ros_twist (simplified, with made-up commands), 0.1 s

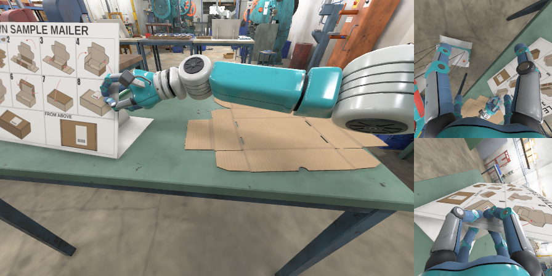R 551 85 128, 33 92 -21, 93 -28 24, 3, tips 0 -9 118, 10 0 119, 0 7 118, -7 0 118. L 382 353 324, 0 0 -100, 53 85 0, 126, tips 0 73 123, 73 0 123, 0 -73 123, -73 0 123. Base. Head -18 38. Camera 158 -27 273, 75 -24 -62, -31 -95 0

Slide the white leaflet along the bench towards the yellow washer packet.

right_twist: {linear: {x: 0.022, y: 0.069, z: -0.001}, angular: {x: 0.01, y: -0.01, z: 0.09}}
right_gripper: {position: 0.000}
right_thumb: {thumb_x: 0.000, thumb_y: 0.000, thumb_z: 0.000}
right_index: {index_x: 0.000, index_y: 0.000, index_z: 0.000}
right_middle: {middle_x: 0.000, middle_y: 0.000, middle_z: 0.000}
right_ring: {ring_x: 0.000, ring_y: 0.000, ring_z: 0.000}
left_twist: {linear: {x: 0.000, y: 0.000, z: 0.000}, angular: {x: 0.00, y: 0.00, z: 0.00}}
left_gripper: {position: 0.126}
left_thumb: {thumb_x: 0.000, thumb_y: 0.000, thumb_z: 0.000}
left_index: {index_x: 0.000, index_y: 0.000, index_z: 0.000}
left_middle: {middle_x: 0.000, middle_y: 0.000, middle_z: 0.000}
left_ring: {ring_x: 0.000, ring_y: 0.000, ring_z: 0.000}
cmd_vel: {linear: {x: 0.000, y: 0.000}, angular: {z: 0.00}}
head: {pan: 0.00, tilt: 0.00}
